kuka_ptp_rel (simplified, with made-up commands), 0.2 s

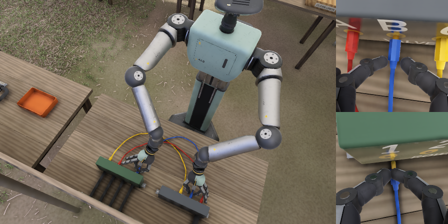R joints 83 10 -125 73 -46 -32 -120, 683 -103 900, 57 -13 -81, 3 -98 17, 0, tips 0 -10 144, 23 95 136, 0 5 146, -23 94 137. L joints 84 26 -125 87 -47 -37 -115, 640 215 897, 52 19 -83, 13 -98 -14, 15, tips 0 20 144, 23 -79 144, 0 -13 146, -23 -79 145. Torso joints 880. Base. Camera 941 143 2148, -46 -20 -86, -49 87 6

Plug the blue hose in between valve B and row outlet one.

R: PTP_REL {A1 -0.03, A2 -0.05, A3 -0.01, A4 -0.13, A5 0.03, A6 0.07, A7 -0.06}
L: PTP_REL {A1 -0.06, A2 0.23, A3 -0.20, A4 0.71, A5 0.22, A6 -0.43, A7 -0.02}
L: GRIP(16.5)
L: SET_index({index_x 0.0, index_y -3.5, index_z -2.1})
L: SET_middle({middle_x 0.0, middle_y -1.4, middle_z 0.0})
L: SET_ring({ring_x 0.0, ring_y -3.7, ring_z -1.9})
